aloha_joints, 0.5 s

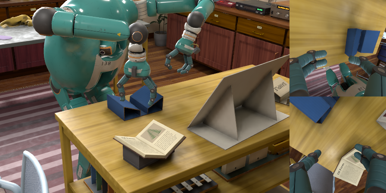R joints 119 75 -90 94 104 -83 15, 548 -269 139, -1 0 -100, 88 48 0, 86, tips 0 -52 145, 12 51 147, -12 51 147. L joints 109 68 -77 112 -69 64 -40, 455 68 127, -10 -43 -90, -22 -87 44, 49, tips 0 34 130, 12 -32 131, -12 -32 131. Torso joints 386. Base. Camera 1357 -1132 687, -61 68 -41, 74 67 1
[1.896, 1.181, -1.341, 1.947, -1.203, 1.116, -0.707, 0.39, 0.000, 0.034, 0.130, 0.012, -0.032, 0.131, -0.012, -0.032, 0.131, 2.074, 1.309, -1.565, 1.637, 1.813, -1.446, 0.256, 0.68, 0.000, -0.052, 0.145, 0.012, 0.051, 0.147, -0.012, 0.051, 0.147, 0.386, 0.000, 0.000, 0.000]

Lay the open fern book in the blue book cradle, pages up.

[1.895, 1.208, -1.336, 1.938, -1.186, 1.144, -0.737, 0.39, 0.000, 0.034, 0.129, 0.012, -0.033, 0.131, -0.012, -0.033, 0.131, 2.030, 1.108, -1.613, 1.052, 1.829, -1.418, 0.334, 0.68, 0.000, -0.052, 0.145, 0.012, 0.051, 0.147, -0.012, 0.051, 0.147, 0.386, 0.000, 0.000, 0.000]
